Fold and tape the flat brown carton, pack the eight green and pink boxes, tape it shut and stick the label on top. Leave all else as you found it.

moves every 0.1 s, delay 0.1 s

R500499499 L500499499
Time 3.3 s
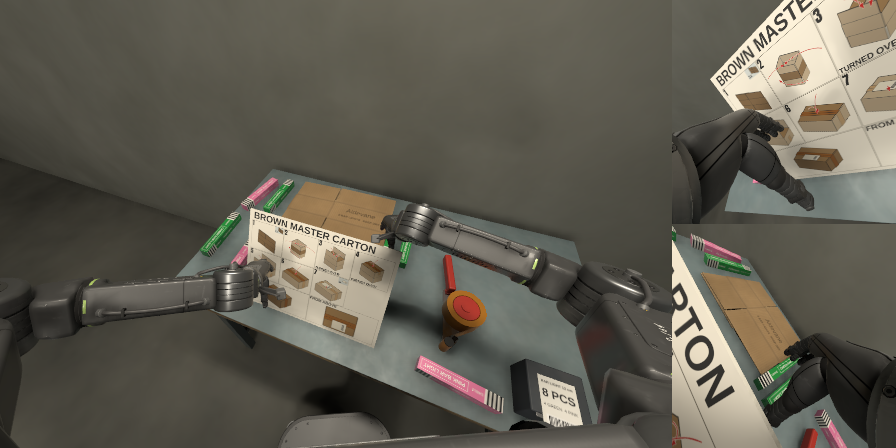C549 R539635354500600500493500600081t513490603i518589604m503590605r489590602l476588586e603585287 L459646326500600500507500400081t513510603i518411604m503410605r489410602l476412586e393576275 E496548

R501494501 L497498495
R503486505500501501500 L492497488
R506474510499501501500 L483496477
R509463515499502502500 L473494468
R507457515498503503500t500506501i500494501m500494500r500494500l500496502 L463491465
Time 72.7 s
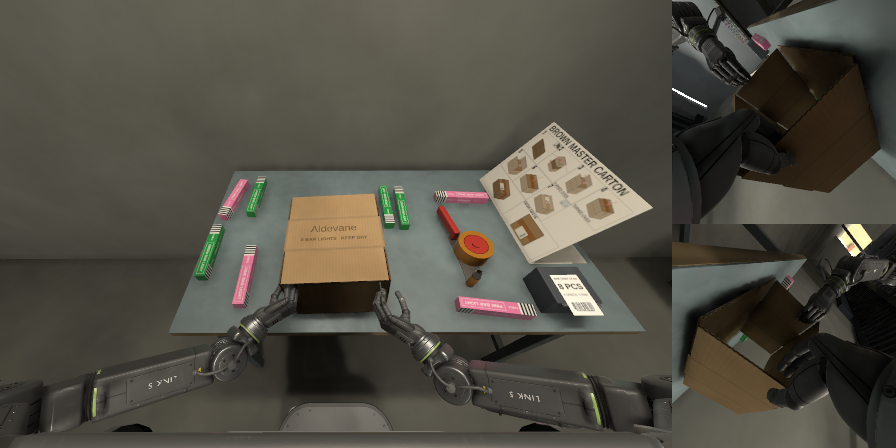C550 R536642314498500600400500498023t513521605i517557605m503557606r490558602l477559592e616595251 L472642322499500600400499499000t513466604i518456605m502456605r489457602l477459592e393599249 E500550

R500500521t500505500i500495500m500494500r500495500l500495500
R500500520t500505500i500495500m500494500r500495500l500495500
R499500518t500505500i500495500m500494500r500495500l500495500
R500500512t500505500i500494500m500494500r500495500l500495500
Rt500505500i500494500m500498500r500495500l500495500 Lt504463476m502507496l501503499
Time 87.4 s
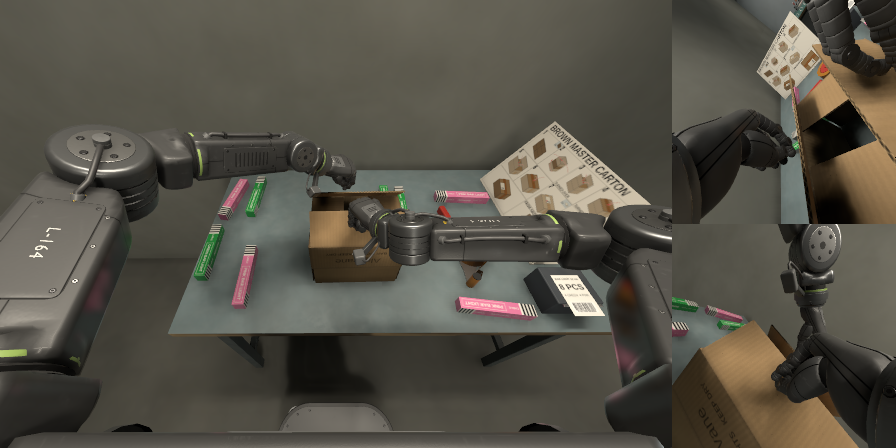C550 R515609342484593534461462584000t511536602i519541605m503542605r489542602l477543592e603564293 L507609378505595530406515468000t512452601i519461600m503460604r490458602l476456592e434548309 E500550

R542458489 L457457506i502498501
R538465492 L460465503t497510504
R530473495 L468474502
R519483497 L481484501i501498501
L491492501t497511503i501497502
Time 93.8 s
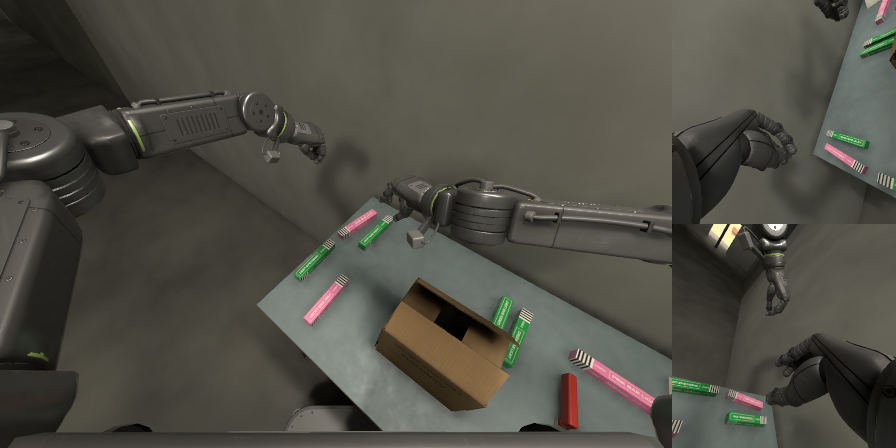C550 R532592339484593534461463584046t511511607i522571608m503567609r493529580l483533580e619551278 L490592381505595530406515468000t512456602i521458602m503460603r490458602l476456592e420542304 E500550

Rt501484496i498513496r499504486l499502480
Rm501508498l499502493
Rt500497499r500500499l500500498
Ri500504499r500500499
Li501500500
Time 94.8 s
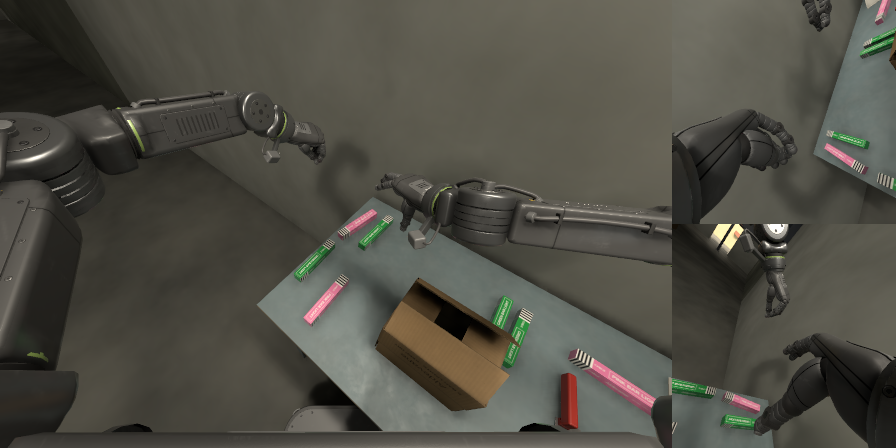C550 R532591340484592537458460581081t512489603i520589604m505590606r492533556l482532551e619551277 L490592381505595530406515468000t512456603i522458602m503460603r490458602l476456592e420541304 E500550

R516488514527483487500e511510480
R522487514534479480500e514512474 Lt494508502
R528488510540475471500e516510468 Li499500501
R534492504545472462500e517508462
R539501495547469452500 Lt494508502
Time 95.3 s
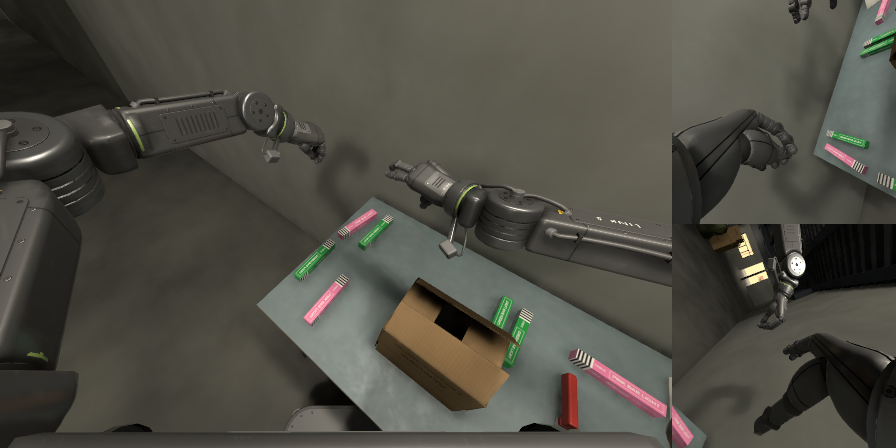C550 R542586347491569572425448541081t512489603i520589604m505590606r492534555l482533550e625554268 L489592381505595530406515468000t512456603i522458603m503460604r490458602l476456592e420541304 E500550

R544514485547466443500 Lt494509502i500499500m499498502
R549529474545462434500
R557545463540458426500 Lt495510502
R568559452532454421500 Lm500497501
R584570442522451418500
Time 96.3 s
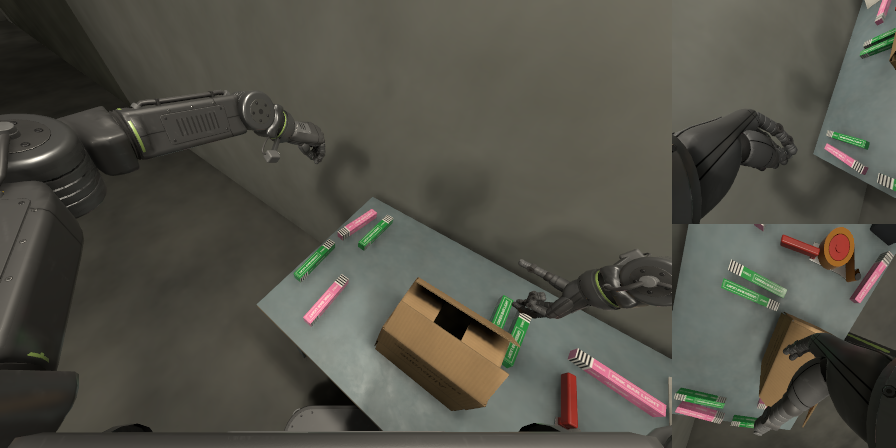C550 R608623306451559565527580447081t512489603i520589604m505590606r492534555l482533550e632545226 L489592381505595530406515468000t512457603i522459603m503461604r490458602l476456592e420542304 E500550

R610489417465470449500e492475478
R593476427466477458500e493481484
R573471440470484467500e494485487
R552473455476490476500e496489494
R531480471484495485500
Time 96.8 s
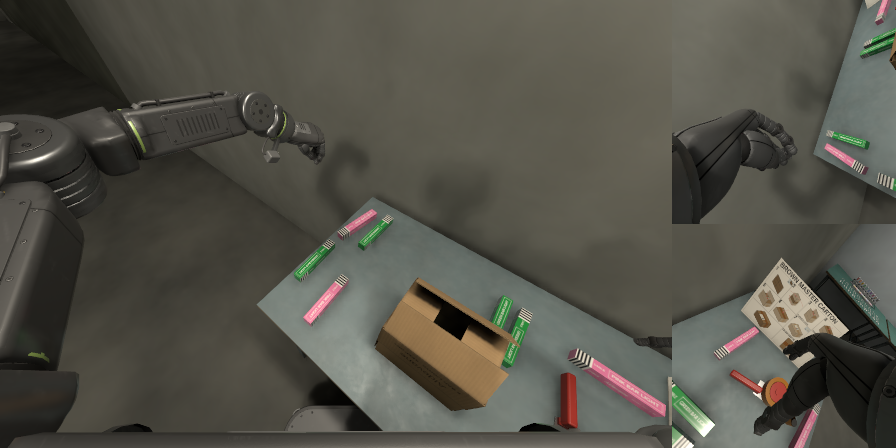C550 R653619272490599511584514448081t512489603i520589604m505590606r492534555l482533550e628534215 L489592382505595530407515468000t512457603i522459603m502461604r490458602l476456592e420542305 E500550

R514489486492498492500
R504496495
hold
R499500499500500500500
hold
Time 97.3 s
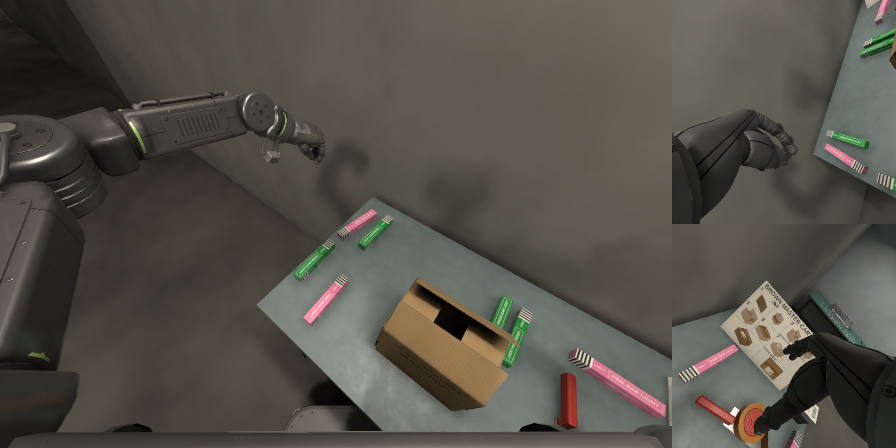C550 R659616266500600500586500450081t512489603i520589604m505590606r492534555l482533550e627531214 L489592382505595530406515468000t512457603i522459603m502461604r490458602l476456592e420542304 E500550

hold
R498499499
Lm500498501
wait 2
R499508499t500506502i500496501m500498500 Li500501499
R499519499t500512502i500491501m500493500e504501515 Lt495515504i500495501m499491503r499492502l498493501
R499535499t500516501i500486501m500488500e507504526 Lt494536504i501475504m498471506r499477504l497479502
R499547499i500488500m500489500e509513530 Lt494548500i500456501m498457504r499459501l499463496
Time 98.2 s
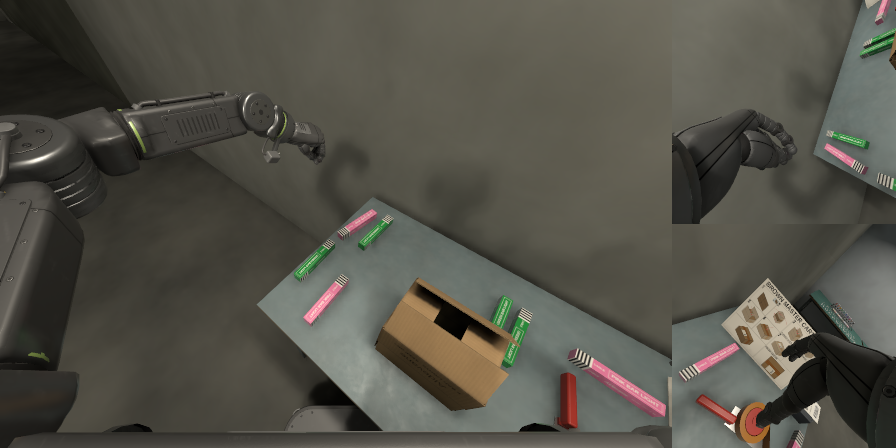C550 R659620266500600500586500450073t512498605i520582606m505585606r492534555l482533550e628532216 L489592382505595530406515468000t511461604i522456603m502457605r489453604l475452593e420542305 E500550

R499556499t500507500i500496500m500489500 Lt499543496i499460498m500461499r500461497l502470495
R499559499t500503500i500496500m500495500 Lt502525495i498478497m502477496r501475496l502481494
R498561498i500497500m500495500 Lt503512497i497493499m502489497r501490497l502490495
R498561498t500506500i500498500m500499500 Lt503503499
R498561498t501517498i499494500m500494499r500500498l500500498 Li498500501
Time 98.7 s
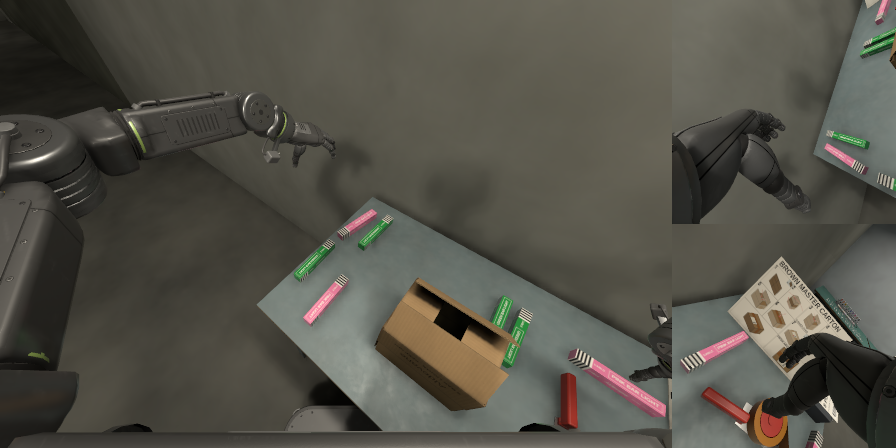C550 R659645266500600500586500449052t512508605i520572606m505572606r492534555l482533550e632542229 L489592381505595530406515468081t509511602i520412604m503411606r489410602l476414587e420542304 E500550

R498560499t500502500i500498500m500497500r499500500l500499500 Lt502500500i499499500
R499558499t500494500i500500499m500499500r500500501 Li499498500
R499555499i500502500m500502500r500500501l500500501
R499544499 Lt501500501
R498532499i500501500
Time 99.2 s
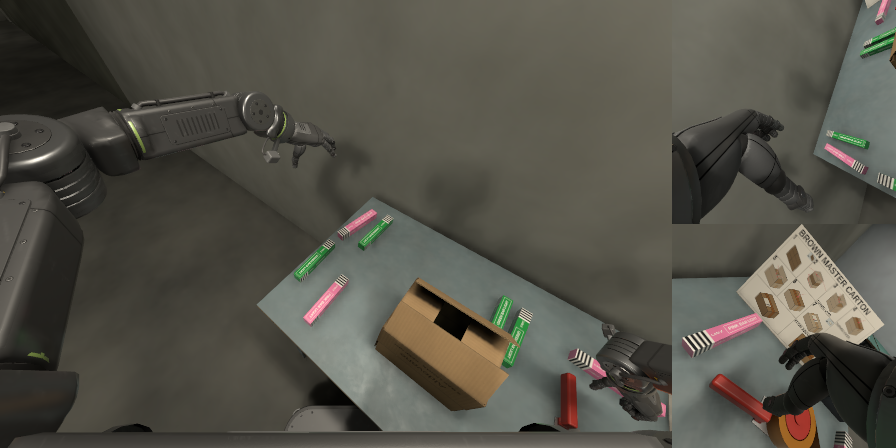C550 R659672266499600500586500449049t513509605i520570605m505570605r492534555l482532550e631561240 L489592381505595530406515468081t512511602i518410604m503410606r489410602l476413586e420542304 E500550

R498517498 Lt501499501
R498507499 Li499501500
hold
hold
hold
hold
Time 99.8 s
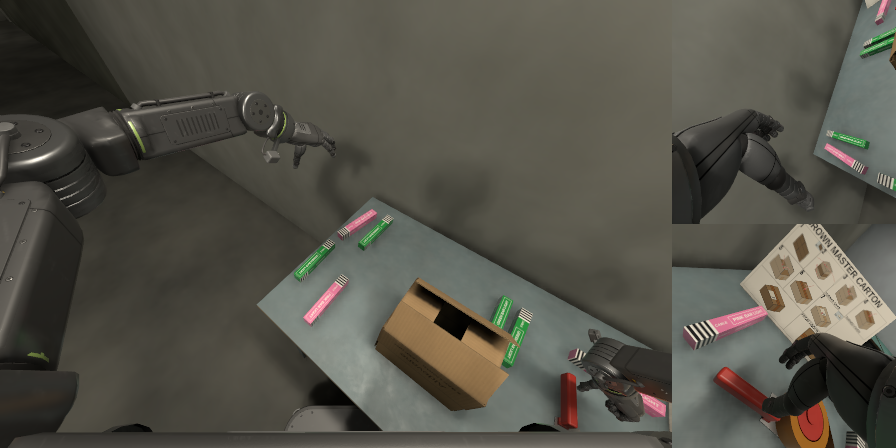C550 R659678266500600500586500450050t513508605i520571605m505571605r492534555l482533550e630568243 L489592381505595530406515468081t512511603i518411604m503410606r489410602l476413586e420542304 E500550

hold
R499498500 L498499499
hold
hold
L498500498
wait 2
R497506503
R496515505
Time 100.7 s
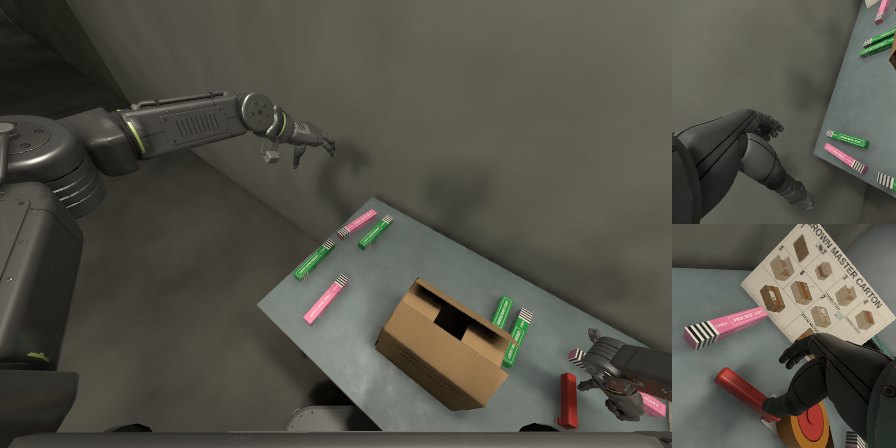C550 R659678266500600500586500450050t513508605i520571605m505571605r492534555l482533550e630568243 L489593381505595530406515468081t512511603i517411604m503410606r489410602l476413586e420542304 E500550

R496527505 L499499499
R497534502
R498535500
R499531499
R499525499
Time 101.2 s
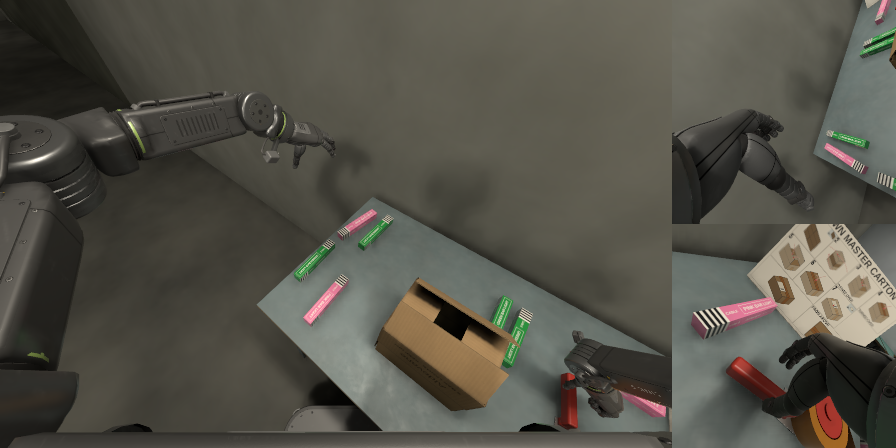C550 R658689268500600500586500449050t513508605i520571605m505571605r492534555l482533550e626578248 L489592382505595530406515468081t512511603i517411604m503410606r489410602l476413586e420542304 E500550

R499520499
R499517499
R499514499
R499509499
hold
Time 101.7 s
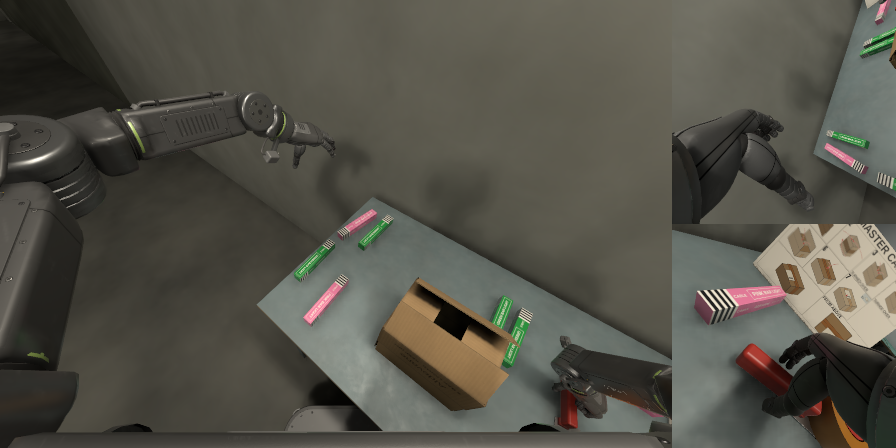C550 R658699268500600500586500449050t513508605i520571605m505571605r492534555l482533550e620588251 L489592382505595530406515468081t512511603i517411604m503410606r489410602l476413586e420542304 E500550

hold
R499499499t500502500i500497500m500497500
Rt500505500i500495500m500495500
Ri500495500m500495500
Rt500504500i500495500m500495500
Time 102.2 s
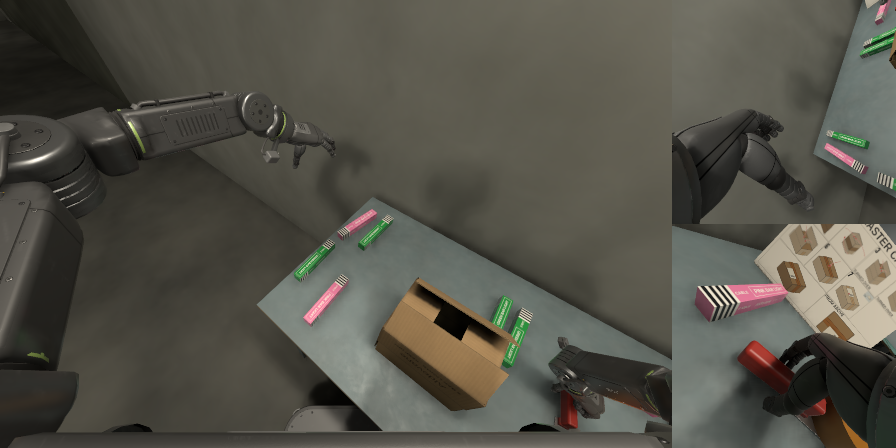C550 R658700268500600500586500450044t513511605i520567605m505567605r492534555l482533550e620589251 L489592382505595530406515468081t512511603i517411604m503410606r489410602l476413586e420542304 E500550

Rt500504500i500495500m500495500
Rt500504500i500495500m500495500
Rt500504500i500495500m500495500
Rt500505500i500496500m500495500
Rt500505500i500496500m500495500
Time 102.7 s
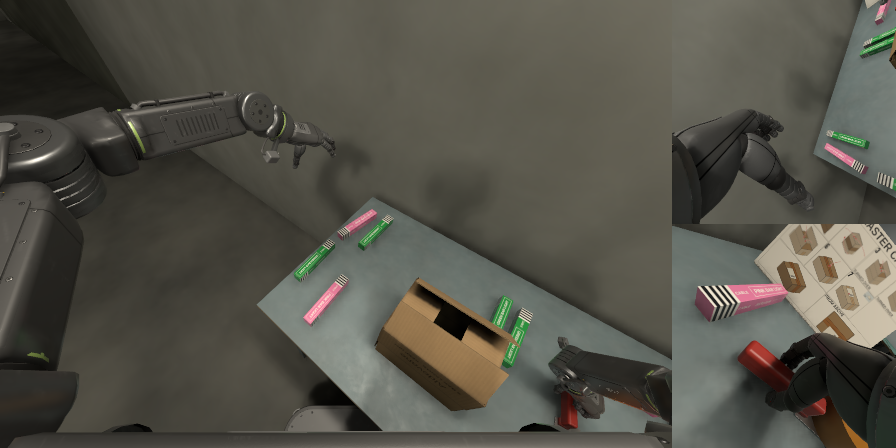C550 R658700268500600500586500450030t513517605i520560605m505559605r492534555l482533550e620589251 L489592382505595530406515468081t512511603i517411604m503410606r489410602l476413586e420542304 E500550

Rt500505500i500496500m500495500
Rt500505500i500496500m500495500
Rt500505500i500496500m500499500
Rt500501500i500495500m500501500
Rt500502499i500499500m500499499
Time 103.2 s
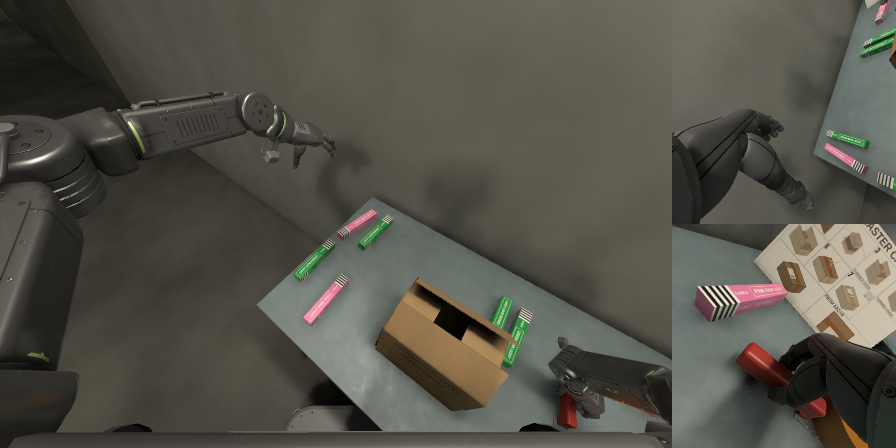C550 R658700268500600500586500450020t513522605i520554605m505555606r492534555l482533550e620589251 L489592382505595530406515468081t512511603i517411604m503410606r489410602l476413586e420542304 E500550

Rt501517495i499493498m500491497r500500499l500500499
Rt503532487i498487495m499485494r500500497l501500498
Rt505540479i497481492m499481491
Rm499481490l501500498
Ri498480491m498480490r500500498l501500498
Rr500500498
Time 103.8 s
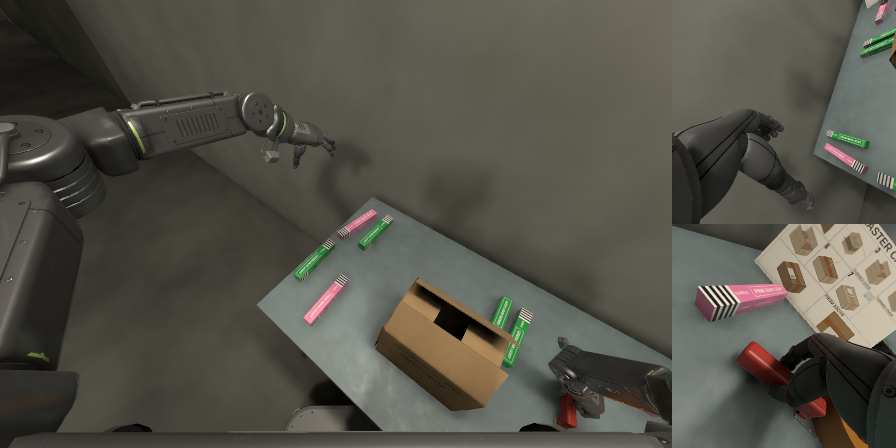C550 R658700268500600500586500450016t513525604i518553605m506553605r492534553l483533548e620589251 L489592381505595530406515468081t512511603i517411604m503410606r489410602l476413586e420542304 E500550

Rr500500498l500500498
hold
Rr500500498l500500498
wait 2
Rt506539478r500501498l500501499
hold
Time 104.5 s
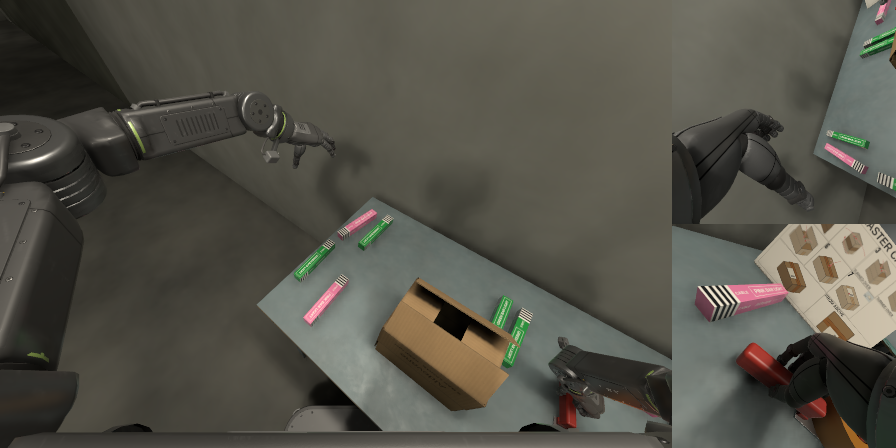C550 R658700268500600500586500450016t513524605i523552605m502552605r492533549l482533544e620589251 L489592382505595530406515468081t512511603i517411604m503410606r489410602l476413586e420542304 E500550

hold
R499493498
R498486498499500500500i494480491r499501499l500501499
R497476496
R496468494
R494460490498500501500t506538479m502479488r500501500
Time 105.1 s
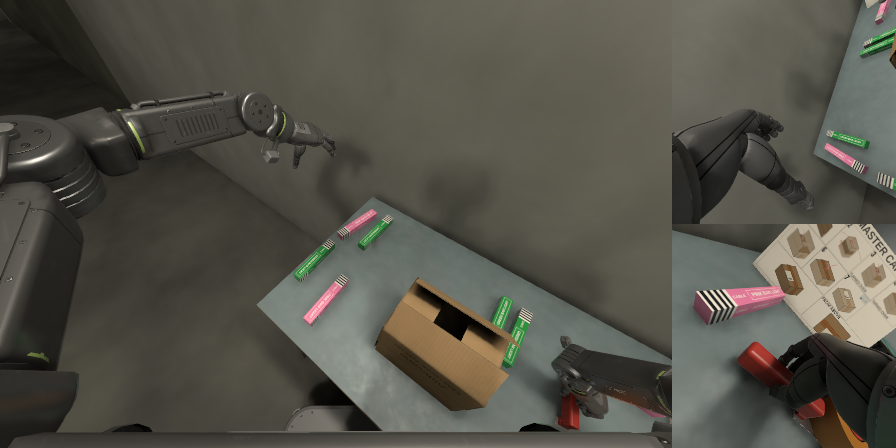C550 R658697267500600499586500450016t512525604i520553605m502553606r491535547l482535543e622585250 L489592381505595530406515468081t512511603i517411604m503410606r489410602l476413586e419542304 E500550

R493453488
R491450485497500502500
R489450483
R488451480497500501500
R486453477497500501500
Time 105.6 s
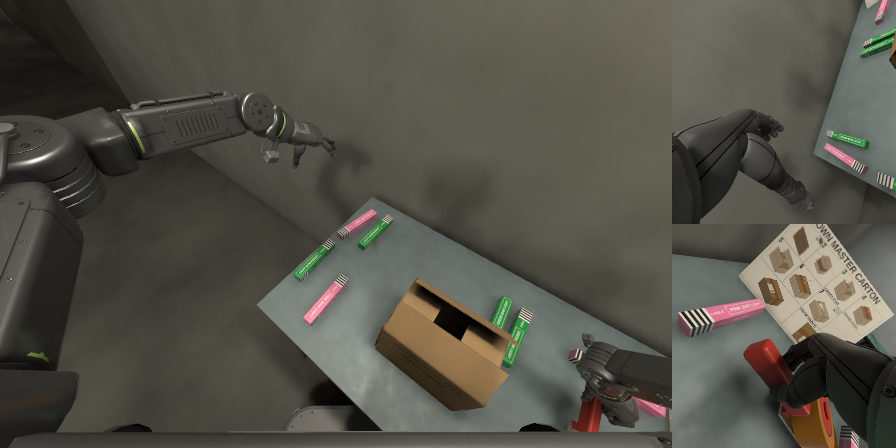C550 R655678262498600497586500450016t512525604i520553605m506554606r492536547l482535543e630566242 L489592382505595530406515468081t512511603i517411604m503410606r489410602l476413586e419542304 E500550

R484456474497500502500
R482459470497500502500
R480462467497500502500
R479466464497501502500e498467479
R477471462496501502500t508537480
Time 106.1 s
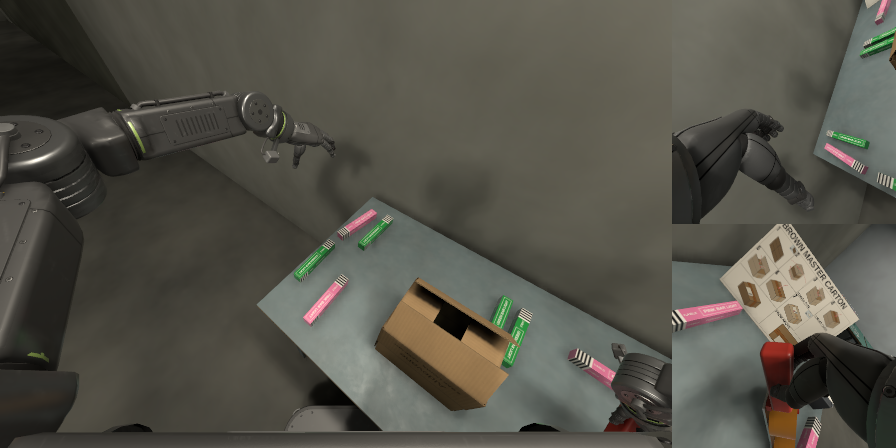C550 R648659251496600494587500450016t511525604i520553605m506554607r492536547l482535543e632548233 L489592382505595530406515468081t512511603i517411604m503410606r489410602l476413586e419542304 E500550

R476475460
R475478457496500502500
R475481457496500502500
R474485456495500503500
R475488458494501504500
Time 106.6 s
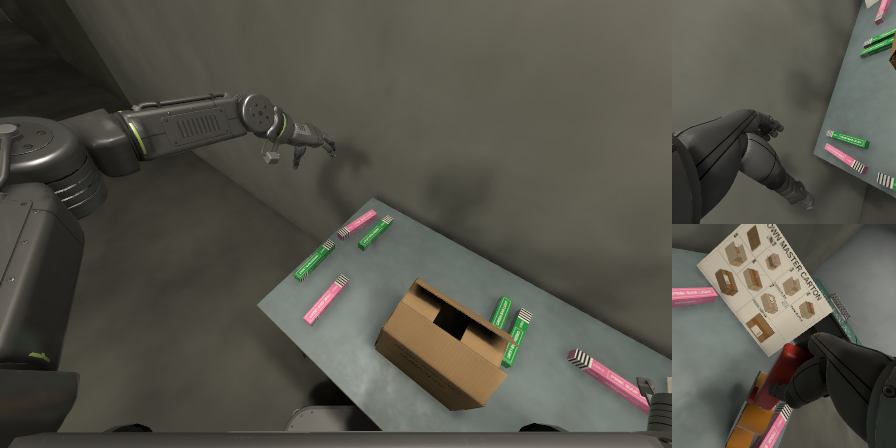C550 R638649234494599490587500450016t514525604i520553605m506554606r492536547l482535543e630536226 L489593382505595530406515468081t512511603i517411604m503410606r489410602l476413586e420543305 E500550

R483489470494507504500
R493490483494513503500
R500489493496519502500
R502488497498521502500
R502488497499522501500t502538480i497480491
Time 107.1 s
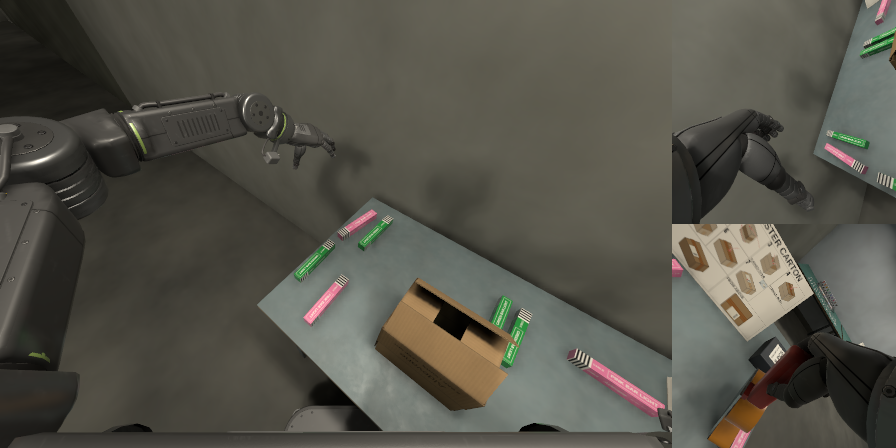C550 R632645222488598484579500439016t516525604i520553605m506553606r492536547l482535543e629531224 L489593382505595530406515468081t512511603i517411604m503410606r489410602l476413586e420543305 E500550

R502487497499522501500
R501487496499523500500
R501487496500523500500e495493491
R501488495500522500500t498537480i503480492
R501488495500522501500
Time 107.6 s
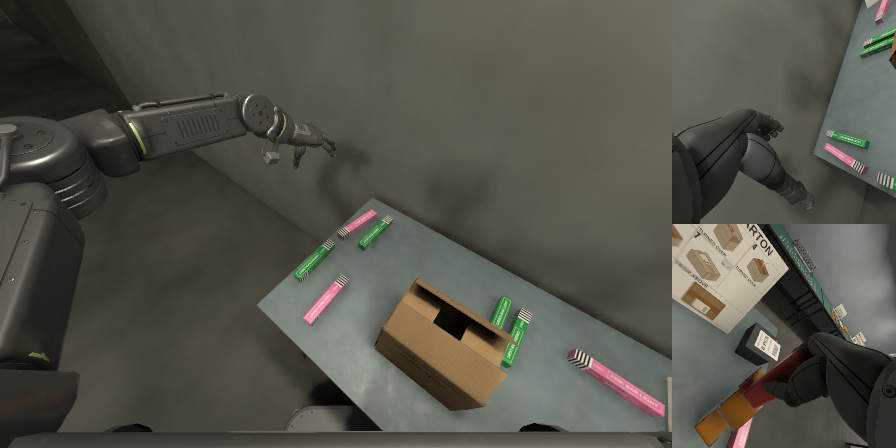C550 R633640221483598489554500416014t518525604i514553605m505551605r492536547l482535543e627526222 L489593382505595530406515468081t512511603i517411604m503410606r489410602l476413586e420543305 E500550

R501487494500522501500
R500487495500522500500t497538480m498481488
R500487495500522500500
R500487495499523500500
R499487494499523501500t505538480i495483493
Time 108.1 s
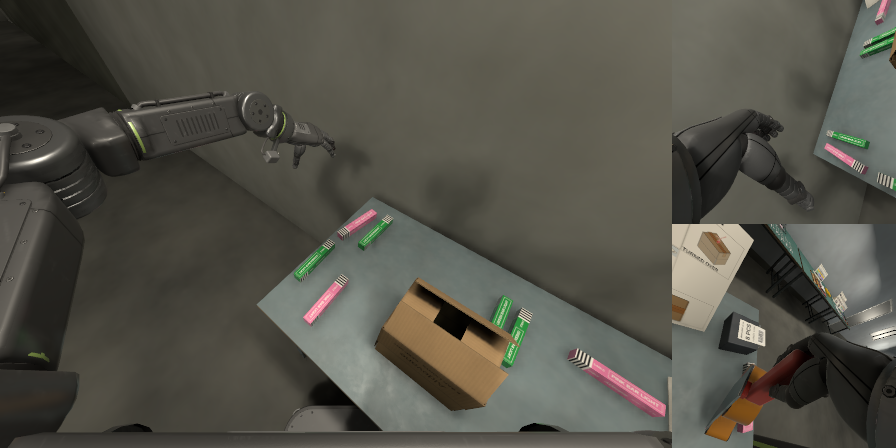C550 R634635220480598496523500403015t511524604i522551605m507553606r492536547l482535543e625523218 L489592382505595530406515468081t512511603i517411604m503410606r489410602l476413586e420542305 E500550

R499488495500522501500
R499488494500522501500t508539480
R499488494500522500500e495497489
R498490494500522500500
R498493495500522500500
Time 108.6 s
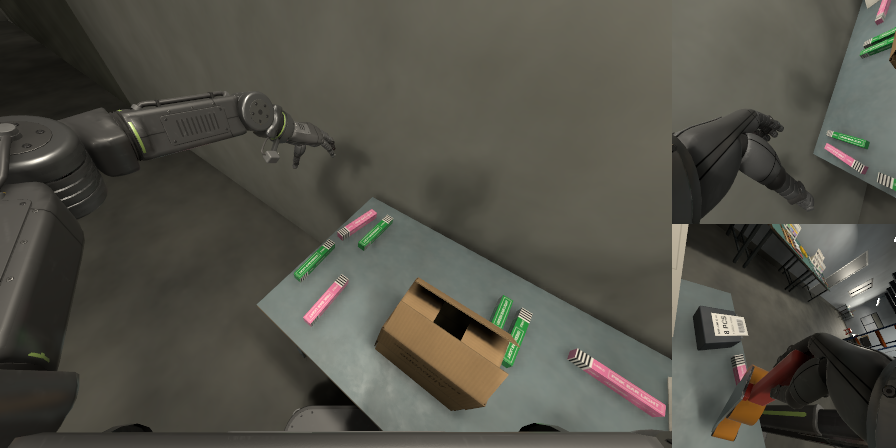C550 R634630218480598502488500401015t510524604i522551605m507554606r491536547l482535543e623520215 L489592382505595530406515468081t512511603i517411604m503410606r489410602l476413586e420542305 E500550

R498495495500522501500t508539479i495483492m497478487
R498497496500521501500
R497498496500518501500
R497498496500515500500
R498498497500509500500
